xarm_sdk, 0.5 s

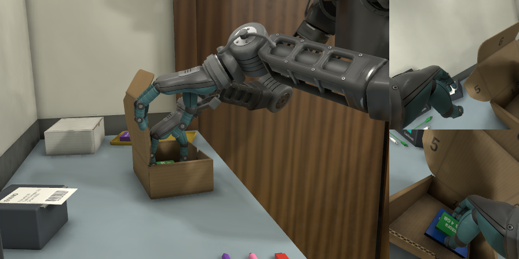R 502 35 35, 0 -1 -100, 94 35 0, 52, tips 15 13 124, 21 80 125, 4 80 125, -13 80 121. L 483 261 183, 38 -13 -92, -92 -12 -36, 47, tips 15 -16 124, 21 -78 125, 4 -78 125, -12 -79 122. Base. Camera 366 1053 349, 6 -97 -21, -100 -6 -2
right.set_servo_cartesian([501.8, 34.8, 35.4, -179.9, 0.5, 110.4])
right.set_gripper_position(459)
right.move_thumb(15.4, 13.0, 124.4)
right.move_index(20.7, 79.8, 125.4)
right.move_middle(4.1, 79.9, 125.2)
right.move_ring(-12.5, 80.3, 121.4)
left.set_servo_cartesian([482.6, 261.1, 182.7, -158.3, -9.4, -86.1])
left.set_gripper_position(419)
left.move_thumb(15.2, -15.8, 124.1)
left.move_index(20.8, -78.0, 125.4)
left.move_middle(3.6, -78.3, 125.1)
left.move_ring(-12.4, -79.0, 121.9)
base.move(0.0, 0.0, 0.0)

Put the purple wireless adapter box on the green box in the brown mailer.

right.set_servo_cartesian([504.9, 25.7, 87.6, -179.8, 0.5, 110.1])
right.set_gripper_position(514)
right.move_thumb(15.4, 9.9, 124.4)
right.move_index(20.7, 83.8, 125.4)
right.move_middle(4.1, 83.1, 125.2)
right.move_ring(-12.5, 84.5, 121.4)
left.set_servo_cartesian([482.8, 260.8, 182.8, -158.3, -9.3, -86.1])
left.set_gripper_position(417)
left.move_thumb(15.4, -15.6, 124.1)
left.move_index(20.7, -78.1, 125.4)
left.move_middle(3.6, -77.9, 125.1)
left.move_ring(-12.4, -78.8, 121.8)
base.move(0.0, 0.1, 0.0)
